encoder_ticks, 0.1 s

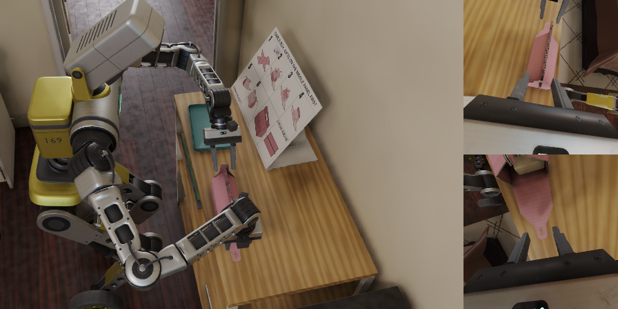R joints 47 61 -45 100 -101 96 -64, 429 -321 52, -1 13 -99, 100 8 0, 46. L joints 69 23 -73 104 -101 63 -10, 411 -83 118, 5 -64 -77, -100 -8 0, 44. Torso joints 284. Base. Camera 255 -1052 1316, 12 64 -76, 99 -10 6
2583,2739,1535,3188,895,3135,1325,46,2834,2307,1215,3231,902,2764,1937,44,284,0,0,2048

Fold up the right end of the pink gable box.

2575,2727,1497,3194,814,3128,1342,46,2801,2331,1231,3246,903,2716,1911,44,284,0,0,2048
